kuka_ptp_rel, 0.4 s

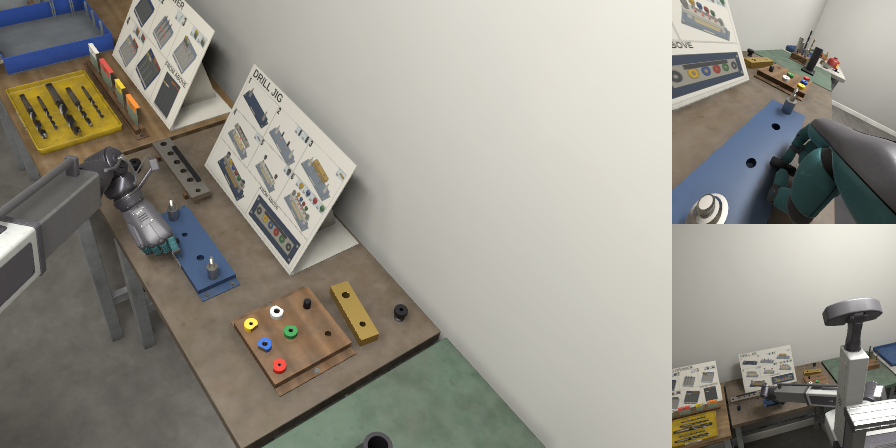R joints -54 73 197 -36 -91 145, 516 429 13, 27 5 -96, 18 -98 0, 0, tips 19 34 103, 19 60 104, 7 33 75, -9 29 68, -18 30 60. Torso joints 704. Base. Camera 361 -523 1093, 36 59 -72, 89 -44 9

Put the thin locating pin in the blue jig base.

PTP_REL {A1 -0.03, A2 0.06, A3 0.8, A4 0.01, A5 -0.07, A6 -0.01}
GRIP(13.9)
SET_thumb({thumb_x -1.7, thumb_y -7.8, thumb_z -1.4})
SET_index({index_x -0.8, index_y 9.1, index_z 0.6})
SET_middle({middle_x -0.9, middle_y 1.4, middle_z 9.4})
SET_ring({ring_x 0.3, ring_y 1.9, ring_z 6.1})
SET_little({little_x -0.4, little_y 0.9, little_z 5.4})
